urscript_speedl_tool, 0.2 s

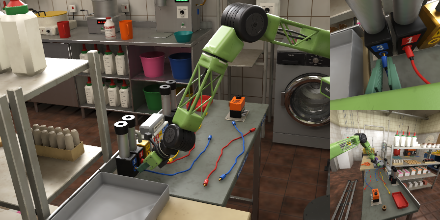R -155 801 1297, -67 68 29, 40 0 92, 13. Base. Camera 845, -3 39 92, 100 7 0

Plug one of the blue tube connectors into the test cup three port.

speedl(in_tool([0.041, 0.000, 0.040, 0.04, 0.05, -0.01]), a=5)
rq_move(255)
set_base([0.000, 0.000, 0.01])
